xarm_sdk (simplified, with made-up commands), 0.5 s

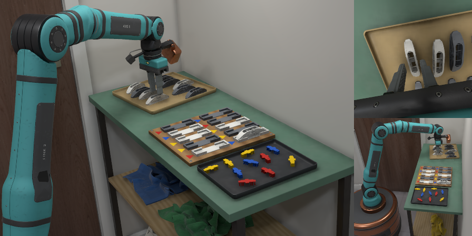R 660 445 49, 0 -1 -100, -24 97 -1, 31. Camera -30 -1305 761, 36 84 -40, 90 -43 -9
arm.set_servo_cartesian([660.0, 445.4, 49.4, -179.5, 0.0, -165.9])
arm.set_gripper_position(238)

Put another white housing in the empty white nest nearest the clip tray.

arm.set_servo_cartesian([660.1, 444.3, 39.1, -179.7, 0.1, -166.0])
